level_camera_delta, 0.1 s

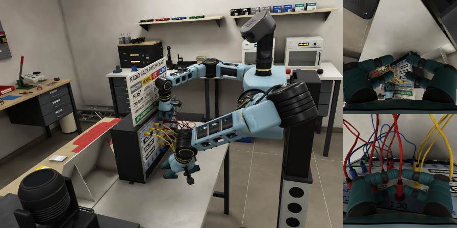R -70 570 1278, -1 99 13, -33 12 -94, 0, tips 19 -7 109, 19 9 109, -19 12 108, -19 -12 108. L -21 562 789, -16 84 52, -96 -1 -29, 21, tips 19 18 109, 19 -19 109, -19 -19 109, -19 19 109. Base. Camera 1607, -3 38 92, 100 8 0

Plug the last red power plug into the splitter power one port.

R498500501500500500499t500505497i500491495m500494496r500506496 L500500500500500500499t500500500i500500500m500501500r500500500 B500500500
